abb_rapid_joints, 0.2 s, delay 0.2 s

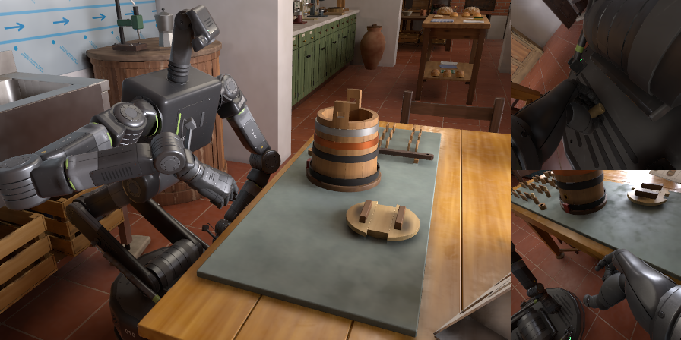R joints 68 84 -45 130 -70 59 -148, 383 -203 815, -39 48 -79, 89 41 -19, 39, tips 15 10 125, 15 83 126, 6 43 74, -10 40 66, -21 39 60. L joints 40 23 -117 77 -2 -11 21, 118 30 262, 0 0 -100, 18 98 0, 20, tips 15 -31 123, 21 -66 125, 5 -67 124, -12 -69 122, -28 -72 110. Torso joints 107. Base. Camera 978 -970 1315, -49 77 -41, 85 52 -2
T_ROB_R: MoveAbsJ [67.7,83.6,-45.0,130.2,-70.2,59.4,-148.1], vmax, fine, tool0;
T_ROB_R: g_MoveTo 38.6;
T_ROB_R: Set_thumb [14.9,9.7,124.5];
T_ROB_R: Set_index [14.9,83.2,125.9];
T_ROB_R: Set_middle [6.3,43.3,74.0];
T_ROB_R: Set_ring [-9.5,40.2,65.8];
T_ROB_R: Set_little [-21.3,38.7,59.5];
T_ROB_L: MoveAbsJ [39.8,23.0,-117.2,77.1,-2.4,-11.1,20.6], vmax, fine, tool0;
T_ROB_L: g_MoveTo 20.0;
T_ROB_L: Set_thumb [14.9,-31.3,123.0];
T_ROB_L: Set_index [21.0,-66.0,124.8];
T_ROB_L: Set_middle [4.6,-66.7,124.3];
T_ROB_L: Set_ring [-12.3,-69.2,121.6];
T_ROB_L: Set_little [-27.6,-71.6,109.7];
Set_torso [106.7];
Set_base [0.0,0.0,0.0];

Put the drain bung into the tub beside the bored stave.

T_ROB_R: g_MoveTo 38.8;
T_ROB_R: Set_thumb [14.9,9.4,124.5];
T_ROB_R: Set_index [14.9,83.4,125.9];
T_ROB_R: Set_middle [6.3,43.8,74.4];
T_ROB_R: Set_ring [-10.1,40.0,66.1];
T_ROB_R: Set_little [-20.8,39.3,58.7];
T_ROB_L: g_MoveTo 31.2;
T_ROB_L: Set_thumb [14.9,-23.4,124.0];
T_ROB_L: Set_index [21.0,-70.3,125.0];
T_ROB_L: Set_middle [4.4,-70.6,125.0];
T_ROB_L: Set_ring [-12.3,-70.9,121.6];
T_ROB_L: Set_little [-27.5,-73.2,109.6];
